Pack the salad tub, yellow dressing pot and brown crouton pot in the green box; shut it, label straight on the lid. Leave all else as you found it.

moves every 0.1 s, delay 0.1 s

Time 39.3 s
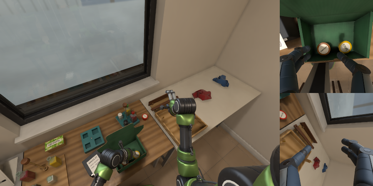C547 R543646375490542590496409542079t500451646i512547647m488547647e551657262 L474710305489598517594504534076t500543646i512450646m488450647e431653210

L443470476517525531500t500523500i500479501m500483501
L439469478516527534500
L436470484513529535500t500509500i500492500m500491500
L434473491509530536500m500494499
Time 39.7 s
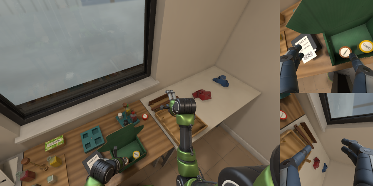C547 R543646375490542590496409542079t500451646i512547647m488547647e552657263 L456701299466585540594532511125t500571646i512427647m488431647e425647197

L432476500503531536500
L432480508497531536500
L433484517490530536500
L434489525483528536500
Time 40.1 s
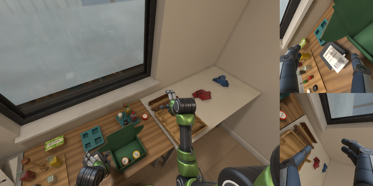C547 R543646375490542590496409542079t500451646i512547647m488547647e552657263 L434693300453568557574565483126t500576646i512426647m488426647e433641186

L436493533477526536500
L437497539473524536500
L437500542470523535500
L437502543469523533500
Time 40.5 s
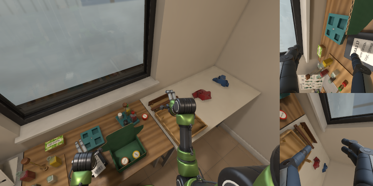C547 R543646375490542590496409542079t500451646i512547647m488547647e551657263 L411690311444561556529578445126t500576646i512426647m488426646e446652204

L437504541469525530500
L436506538469527526500
L434508533469529521500
L431510529469531516500
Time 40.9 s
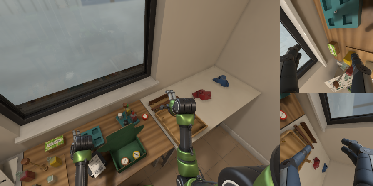C547 R543646375490542590496409542079t500451646i512547647m488547647e552657262 L391692323442562553488557419126t500576646i512426647m488426646e446657224

L429513524469533510500
L427516520468535506500
L426518515468536500500
L426519512467537496500
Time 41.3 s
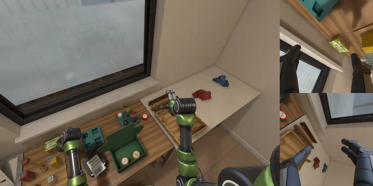C547 R543646375490542590496409542079t500451646i512547647m488547647e552657262 L372697329453573550456530415126t500576646i512426647m488426646e443658237

L426520509466538493500
L428522507467537491500
L435526505471533491500
L446529504476527492500
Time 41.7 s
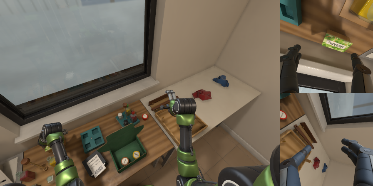C547 R543646375490542590496409542079t500451646i512547647m488547647e552657262 L350705332478592533426506433126t500576646i512426647m488426646e430656254

L462529503483518495500
L477526502490511497500
L490517501
hold
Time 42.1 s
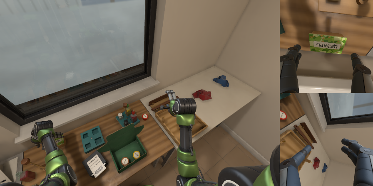C547 R544646375490542590496409542079t500451646i512547647m488547647e552657262 L338714332489598519414500449126t500576646i512426647m488426646e418650266

hold
hold
hold
hold
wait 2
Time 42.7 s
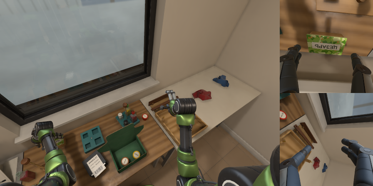C547 R544646375490542590496409542079t500451646i512547647m488547647e552657262 L337716332489598518413500450126t500576646i512426647m488426646e416649267

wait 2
L501504500
L501510501
L501518501
L501525501
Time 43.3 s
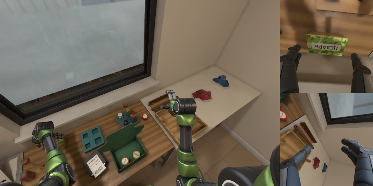C547 R544646375490542590496409542079t500451646i512547647m488547647e552657262 L337717333489598518414500450126t500576646i512426647m488426646e416649268

L501528500499501500500
L501527500
L501522499
L501516499
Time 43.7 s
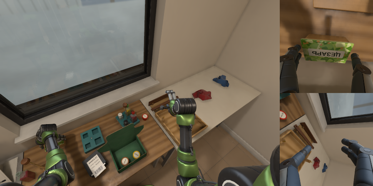C547 R544646375490542590496409542079t500451646i512547647m488547647e552657262 L337726333490598518413500450126t500576646i512426647m488426646e414648270

L501509499
hold
L501501499t500499500
hold
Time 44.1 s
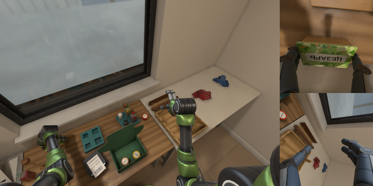C547 R543646375490542590496409542079t500451646i512547647m488547647e552657262 L337729333490598517413499451126t500576645i512426647m488426646e413647271

Lt500498500
hold
Lm500509500
Lm500512500
Lm500511500
Lt500494502i500503501m500498501
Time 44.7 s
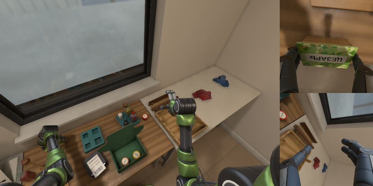C547 R544646375490542590496409542079t500451646i512547647m488547647e552657262 L337730333490598517413500451126t500576645i512426647m488432646e413647271

Lt500489504i500506502m500500502
Lt500485505i500509503m500505503
L501496499t500490504i500507503m500508503
L502489499501500500500m500509503
